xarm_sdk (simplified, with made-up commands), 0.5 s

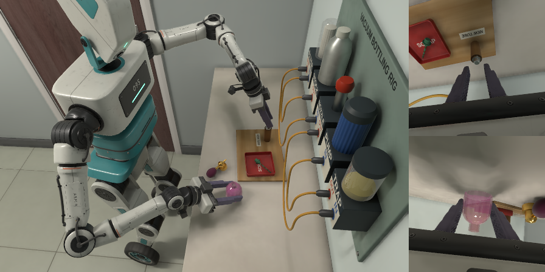R 504 -97 30, 67 57 -48, -65 76 0, 60. L 581 202 128, 38 7 -92, -17 99 0, 34. Base. Camera 641 -683 1012, -25 62 -74, 95 29 -8
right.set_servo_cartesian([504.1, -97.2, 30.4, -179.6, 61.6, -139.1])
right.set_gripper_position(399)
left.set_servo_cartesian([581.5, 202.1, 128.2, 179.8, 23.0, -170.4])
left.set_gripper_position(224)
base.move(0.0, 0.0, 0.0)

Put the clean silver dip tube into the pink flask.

right.set_servo_cartesian([504.3, -97.2, 30.3, -179.8, 61.7, -139.3])
right.set_gripper_position(302)
left.set_servo_cartesian([582.3, 203.6, 103.8, 179.8, 23.0, -170.5])
base.move(-0.1, 0.0, 0.0)
